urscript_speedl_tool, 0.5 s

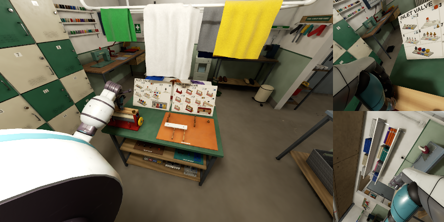R 647 339 -164, 24 -15 96, 97 -3 -25, 119, tips 21 -14 152, 30 130 154, 6 130 155. L -379 554 745, -1 100 -1, 49 0 -87, 33, tips 22 -32 152, 29 -86 154, 5 -85 154. Base. Head 37 39. Camera 750, 0 63 78, 100 0 0

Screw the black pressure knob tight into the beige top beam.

speedl(in_tool([0.000, 0.000, 0.000, 0.00, 0.00, 0.00]), a=5) # right
rq_move(0) # right
set_thumb([0.000, 0.000, 0.000]) # right
set_index([0.000, 0.000, 0.000]) # right
set_middle([0.000, 0.000, 0.000]) # right
speedl(in_tool([-0.002, 0.003, 0.000, 0.02, 0.00, 1.87]), a=5) # left
rq_move(215) # left
set_thumb([-0.002, 0.013, 0.004]) # left
set_index([0.002, -0.005, 0.003]) # left
set_middle([0.001, -0.005, 0.001]) # left
set_base([0.000, 0.000, 0.000])
set_head([0.00, 0.00])
